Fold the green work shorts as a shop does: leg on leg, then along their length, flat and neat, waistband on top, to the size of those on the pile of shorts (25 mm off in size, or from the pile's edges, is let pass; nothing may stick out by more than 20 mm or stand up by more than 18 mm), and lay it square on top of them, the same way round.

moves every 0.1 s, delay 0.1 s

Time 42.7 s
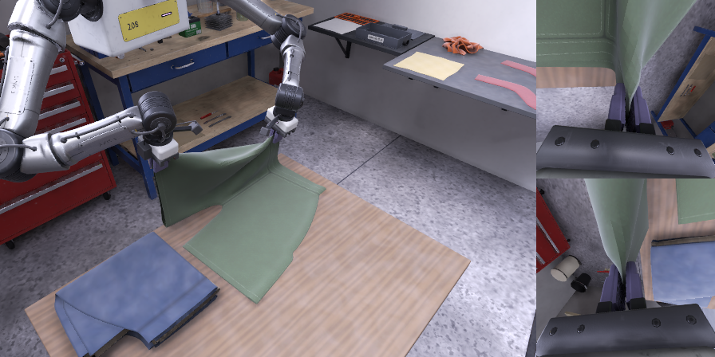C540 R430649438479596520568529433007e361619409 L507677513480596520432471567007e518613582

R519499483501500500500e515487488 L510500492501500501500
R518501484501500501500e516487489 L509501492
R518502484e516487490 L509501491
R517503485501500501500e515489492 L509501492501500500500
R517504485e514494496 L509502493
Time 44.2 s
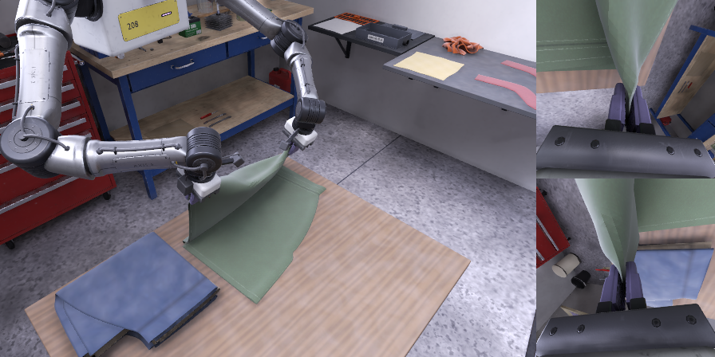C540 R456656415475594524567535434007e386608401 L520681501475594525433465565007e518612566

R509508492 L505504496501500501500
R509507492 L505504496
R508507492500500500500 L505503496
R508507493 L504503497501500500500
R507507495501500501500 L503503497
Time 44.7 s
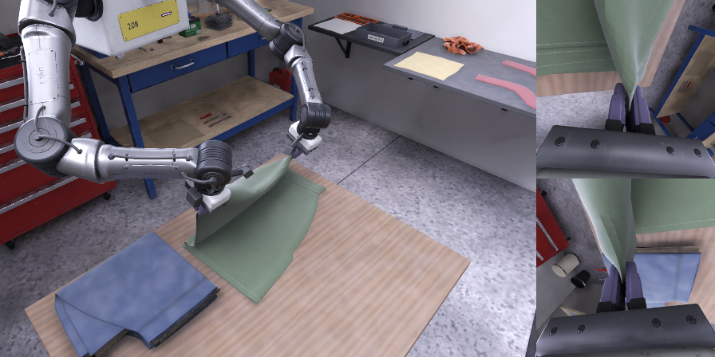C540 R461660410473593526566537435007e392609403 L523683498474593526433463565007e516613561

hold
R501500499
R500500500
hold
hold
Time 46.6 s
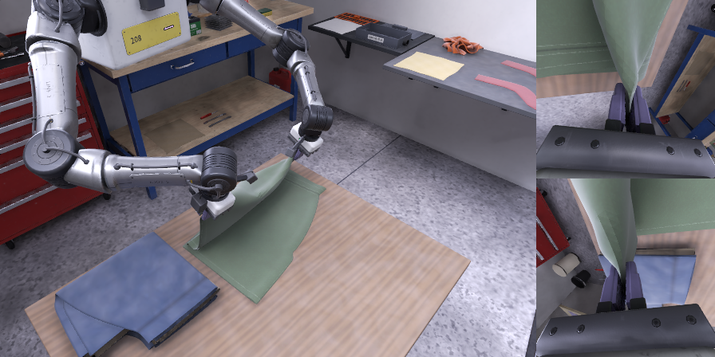C540 R462662409473593526566538435007e393616401 L523683498473593526434462565007e519618563

Re500514496 Le506513504
R500499500500500500500e500514496 Le505513504
Re500513496 Le505512503
Re500513496 Le505512503
Re501514497 Le505513503
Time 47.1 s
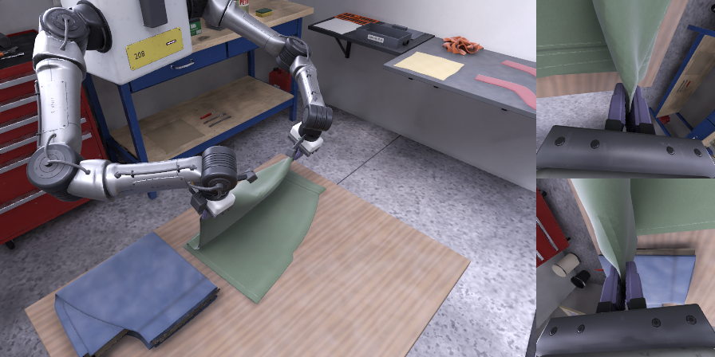C540 R462661409473593526566537435007e393624399 L523683498473593526434462565007e523626565

Re501514497 Le504513503
Re502513497 Le504512502
Re502513497 Le504512502
Re501511496 L500500500e504512501
R500500500e501507495 Le504512501
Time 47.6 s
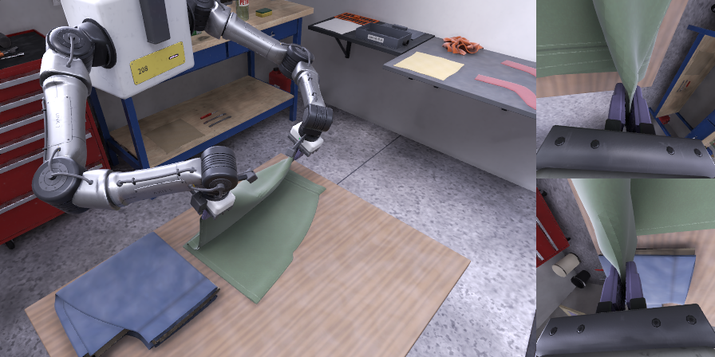C540 R462661409473593526566537435007e394630397 L523683498473593526434462565007e525632566

R500501500e501505494 Le503511501
Re501504495 L500501500e503509501
Re500503496 Le502507500
Re500502497 Le501506500
hold
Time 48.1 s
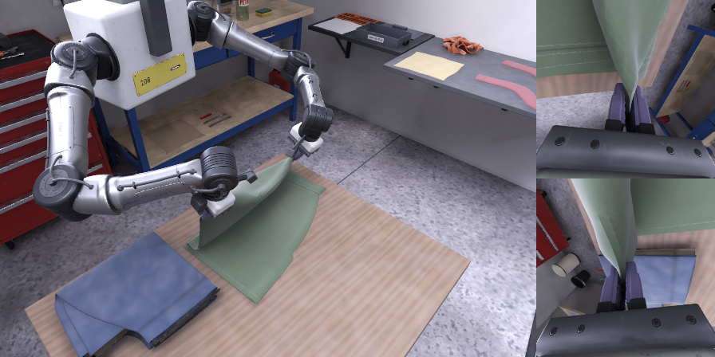C540 R462662409473593526566538435007e394633395 L523684498473593526434462565007e526637567

Re500501499 Le501503500
hold
hold
hold
hold
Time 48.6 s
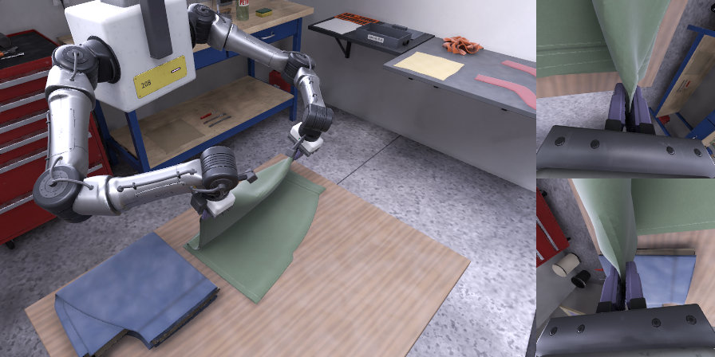C540 R462661409473593526566538435007e394633394 L523683498473593526434462565007e527638567

hold
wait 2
R503504498 L501501499
R505507495e503496500 L502503498e502495496
R507509494501500501500e504491498 L503504497501501500500e502492495
R507509493e505489498 L504503497501501501500e502492494
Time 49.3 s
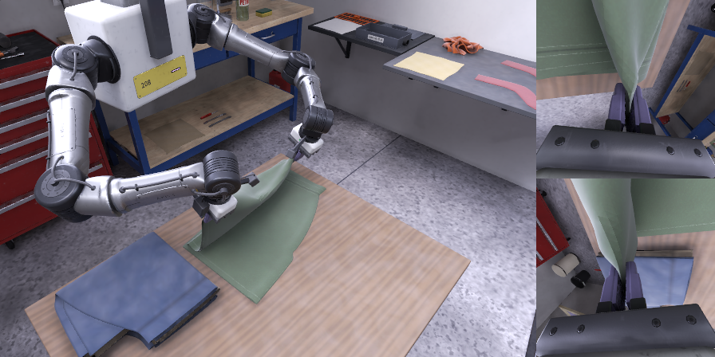C540 R464664408473593526566538435007e395633394 L524684497473592527434462565007e527638566

R508511492e507491499 L504504496501500501500e501494494
R509513492501500501500e508491499 L504505497501500501500e501495494
R509514492e510491500 L504505497e502494493
R509514491501500501500e510492501 L505505496501500501500e501495493
R510515491e511494502 L505506496
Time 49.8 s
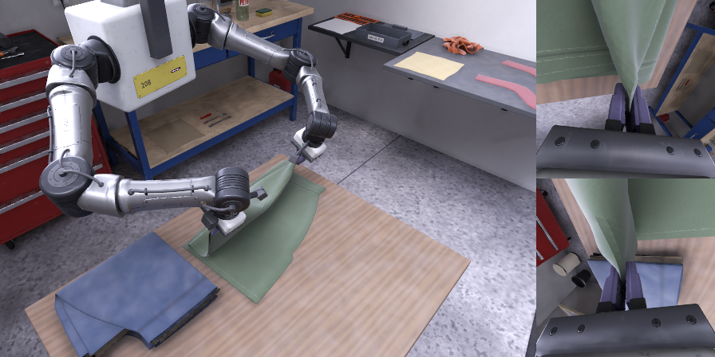C540 R469671403471591528565541436007e401627394 L526687495471591529435459564007e528634562

R510517491501501501500e513499504 L505507496501500501500
R510517491501501501500 L504507496501500501500
R510517492501500501500 L504507496501501501500
R510517492501500501500 L505507496501501501500
R509518492 L505508497501500501500
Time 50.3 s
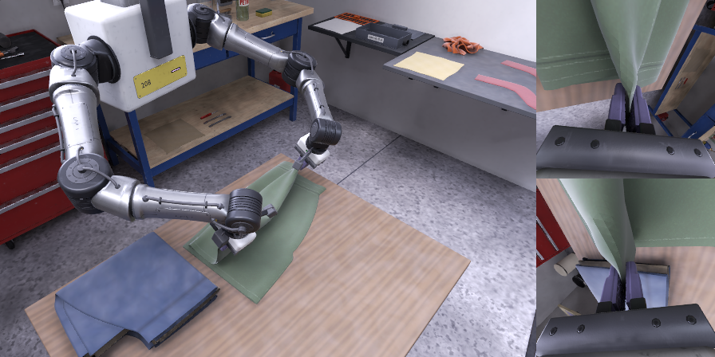C540 R474680398469590531564544436007e408629397 L528691493469590531436457564007e526635558

R509518492501500500500 L504508497
R508518492 L504508497501500500500
R508517493500500501500 L504507496
R508516494500500501500 L503507496501500501500
R507515495 L503507497
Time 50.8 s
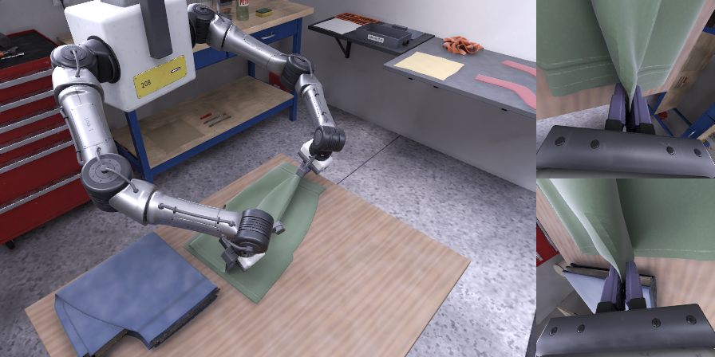C540 R478689395468589532563545437007e415631401 L530695491469589532436455563007e525636554

R506515495501500500500 L503507498
R506514495 L502506498
R506512496500500501500 L502506498500500501500
R505510497 L502505498
R503508497 L502504499501500500500
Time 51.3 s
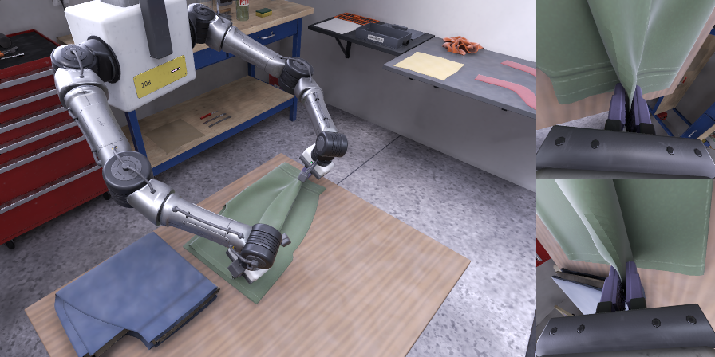C540 R481696392467588533562547437007e423634407 L532698490467589533437454562007e524638551

R501505498
hold
hold
hold
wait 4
R501500499500500500519 L501500499499500500518
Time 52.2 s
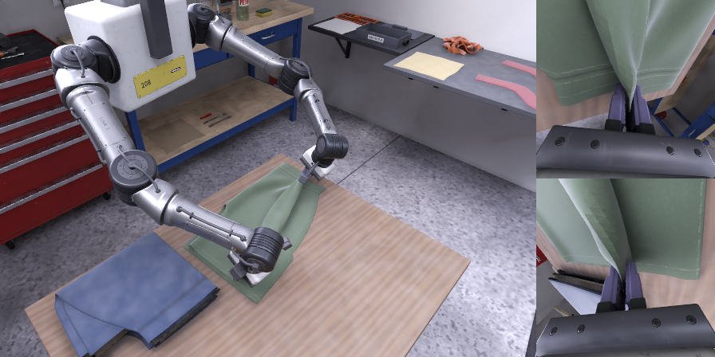C540 R482698392467589533563546437007e425635409 L532699490467588533437453562007e523638550

R502500498500500499525 L502500498499500500525
R503500498499500499500 L503500498499500499500
R503500498499500499534 L503499498499500499533
R503500497499500498500 L503499497498500498500
R503500497498500498527 L503499497498500498528
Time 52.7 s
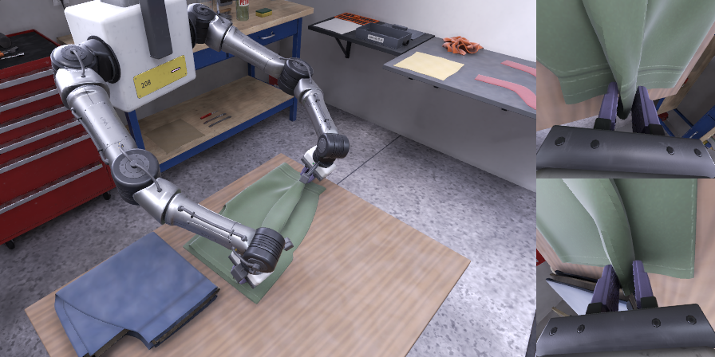C540 R483698391468589532563545437026e426634410 L533699489468589532437455563026e523638550

R503500497498500498500 L503499497498500498500
R504500497498499498517 L503499497498500499518
R504500497 L503499497498500499500
R503500497499500499507 L503499497499500498507
R503500497498500498500 L503500497499500498500
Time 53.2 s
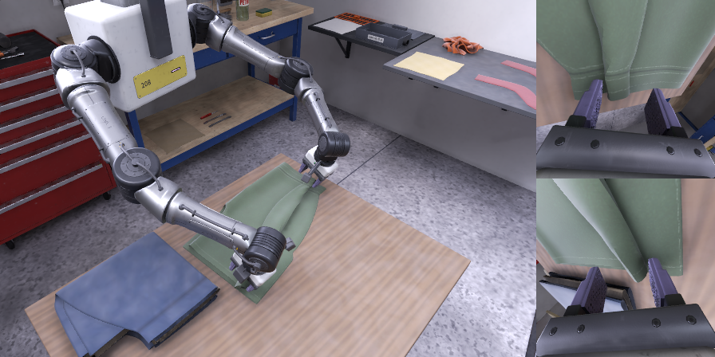C540 R485698389471591529565541436061e427634410 L535698487471591528435460565062e523637550

R503500497498500498504 L503500497498500499504
R502500498 L502500498
R502500499500500499500 L502499499499500499500
hold
hold
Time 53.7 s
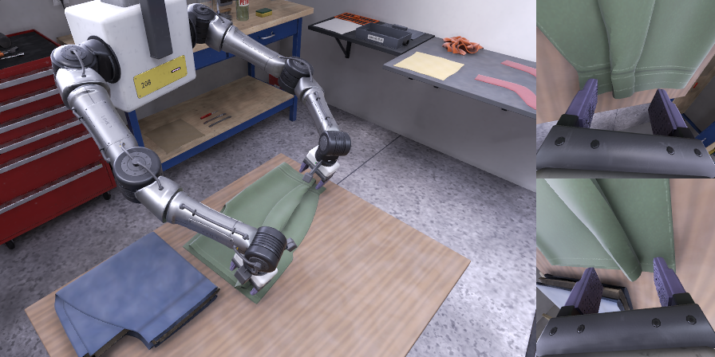C540 R486698388473593527566538435068e428633410 L536698486473593526434462565068e523637550

hold
R500501500498500498505 L500502500498500498505
R500502500496500497509 L500502500497500497509
R499502500495500496500 L500503500496500496500
R499502500495500495507 L500503499495500495513
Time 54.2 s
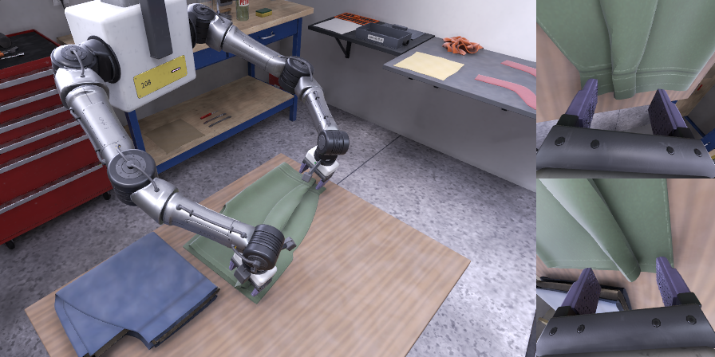C540 R486698388477595522568532434077e423634408 L536699486477595522433468567071e524637552

R500502499495500495500e486498490 L501503499495500495500
R501502500495500495504 L501502499495500495505
R501502499495500494500 L501502500495499494500
R500502500494500494505 L501502499494499494504e503498511
R500502500494500494500 L500503499493500494500
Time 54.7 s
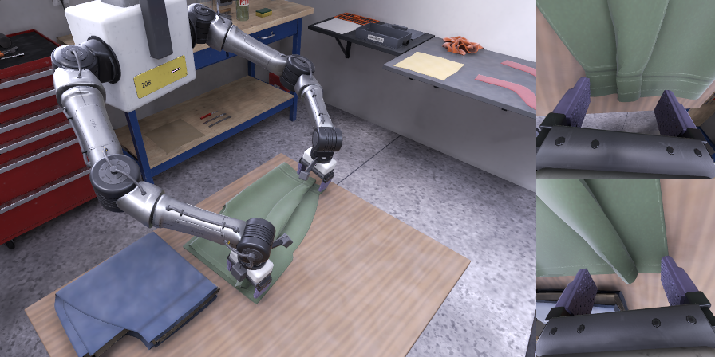C540 R486699388486598514570520431089e417634404 L536700486486598514430480569089e525638557

R501502499494500493504 L501502499493500493505
R501502499493500493500 L501502498493500493500
R500501499493500493500 L501502498493500493500
R501501499493500492500 L500501498493500493500
R502501498492501492500 L501501498493500492500
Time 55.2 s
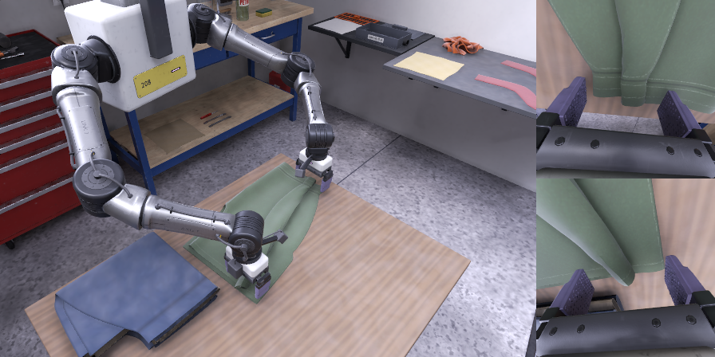C540 R487700387499600501571502430094e410634400 L537701485499600501429498570094e526638563

R502500499493500493500 L501501498493500493500
R502500500495500495500 L500500497494500495500
R504499500497500496500 L500499495496500497500
R507498499498500497500 L501498491498500497500
R509497499498500498500 L501497487499500498500
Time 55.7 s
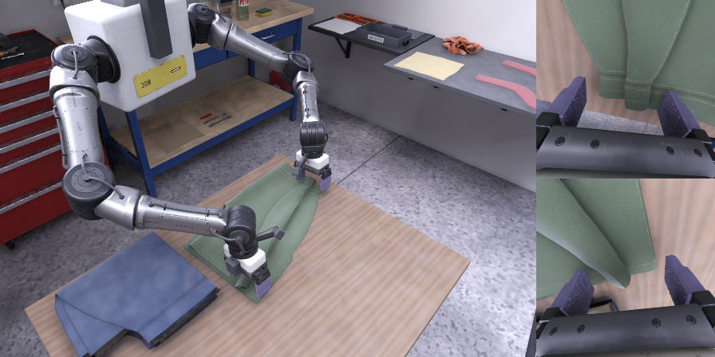C540 R488700387509599491571487430094e405635398 L537701483509599491429512569094e526639567

R511497500498500499500 L501497485499500498500
R514497501498500499500 L502497484498500498500
R515497501498500498500 L502496482498500498500
R515496500498500498500 L502496481498500498500
R515495500498500498500 L502496479498500498500
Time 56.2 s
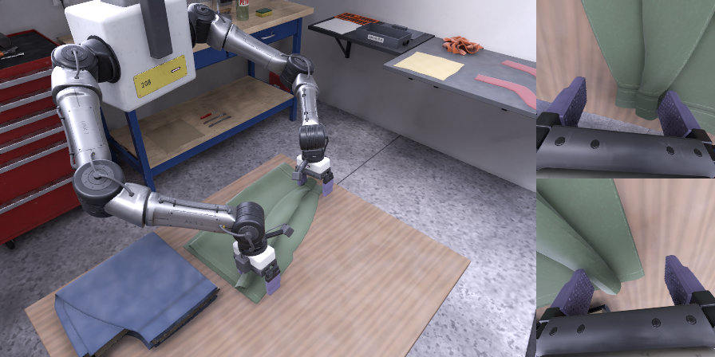C540 R495699387512599488570483431094e409634400 L538699474512599488430517569094e525639560

R515496500498500498500 L502497480498500498500
R514497500498500498500 L503497482498500498500
R513498500498500498500 L503498483
R512498499498500498500e508495503 L503498484498500499500
R511498499498500497500 L503497484498500498500
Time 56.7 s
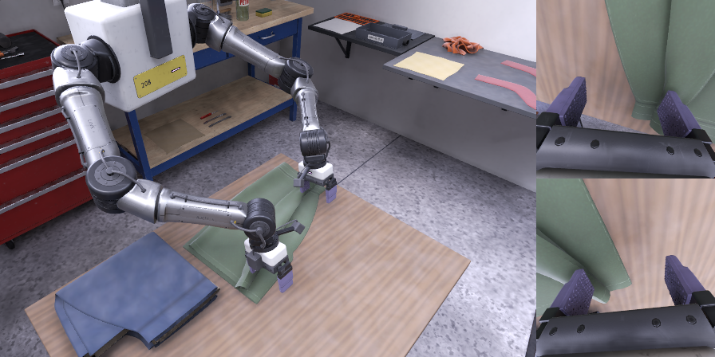C540 R503697387516597484569477432094e417633403 L539698463515598485430522568094e523638550

R510497499497500497500 L503497485
R510498499497500498500 L503498485499500499500
R511498499498500498500 L504499485498500499500
R511498499498500498500 L505498485498500498500
R509498499498500498500 L504498486e496495486
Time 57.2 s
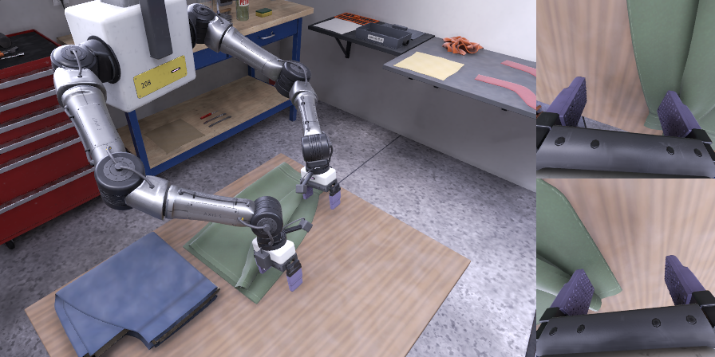C540 R508696386520596480568472433094e420633405 L541697456518597482431525568094e521638544

R509499499498500498500 L503499487499500499500
R509499499498500498500 L503499487498500499500
R508499499498500498500 L504498487499500498500
R508499499498500498500 L505498488499500498500
R508498499498500498500 L504498488
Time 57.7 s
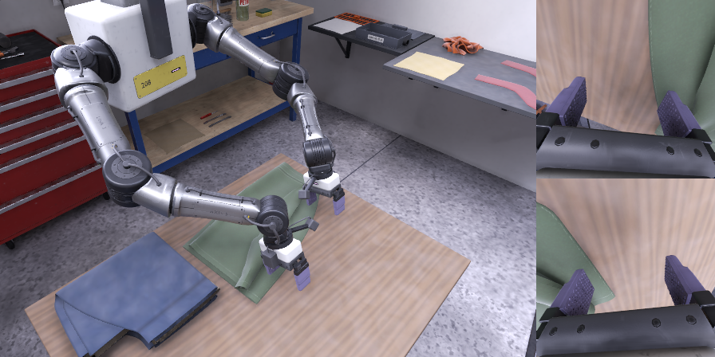C540 R513695386523594476567467434094e424633407 L544696448520596480432528567094e518636536

R507498499498500498500 L504499489499500499500
R506499498 L503499489499500499500
R506500498499500499500 L503499490499500499500
R506499499499500498500 L503499491
R505499500 L503500493499500499500
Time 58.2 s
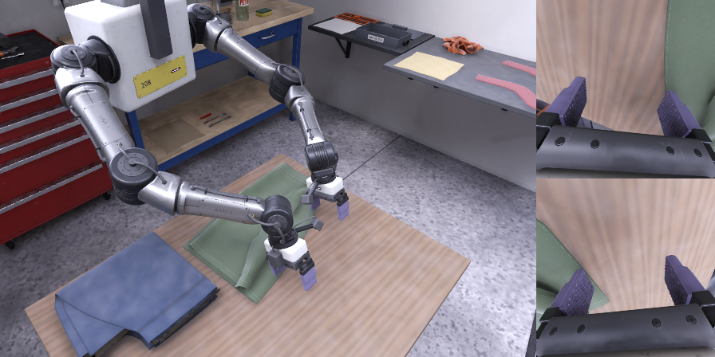C540 R517694385526593474566463435094e426633409 L546695443522595479432530567094e515635530

R503500500499500499500 L501500495
hold
R500500500
hold
hold
R498498502500499501500 L498498502500499500500
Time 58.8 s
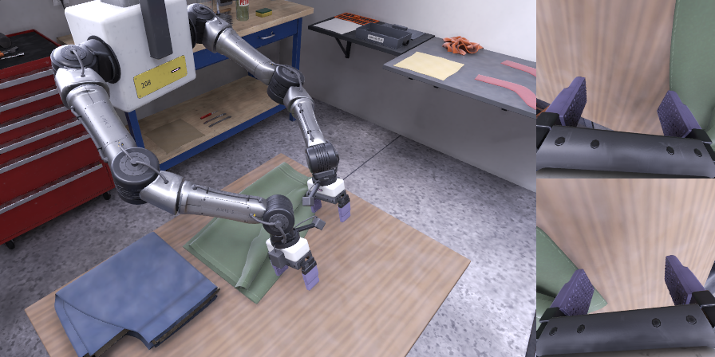C540 R518694385527592473566462435094e426633409 L546695441522595478432531567094e514635529

R496496504501498501500 L496496504
R494495506501498501500 L495495505501498501500
R494495506501498501500 L494494505501498501500
R493495507502498502500 L492494505501498501500
R492495509502498502500 L492494507501498501500
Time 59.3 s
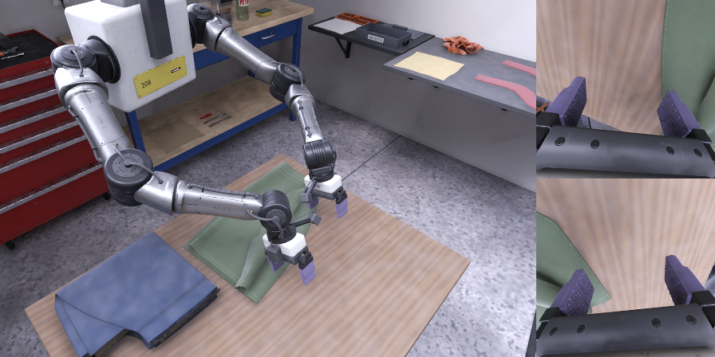C540 R515692387526593475569464437094e424632407 L543693443522595480430530565094e516635531

R492496511502497502500 L491495508501497501500
R490497511502497502500 L489496508500497501500
R489498513502497502500 L487498509501497501500
R488499514502496502500e490497493 L486499510501496502500
R487501518502495502500e490497493 L483500512501495502500
